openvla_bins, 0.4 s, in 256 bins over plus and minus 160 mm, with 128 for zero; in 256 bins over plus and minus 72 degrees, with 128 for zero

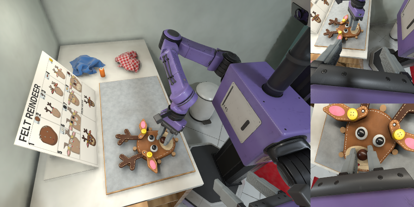R 32 144 675, -31 81 50, -73 -54 42, 27. L 197 193 406, -34 -24 91, 94 -4 34, 94. Base. Camera 661, 6 -65 -76

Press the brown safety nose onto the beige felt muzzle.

128 123 122 128 127 128 47 128 128 128 128 128 128 255 128 128 128
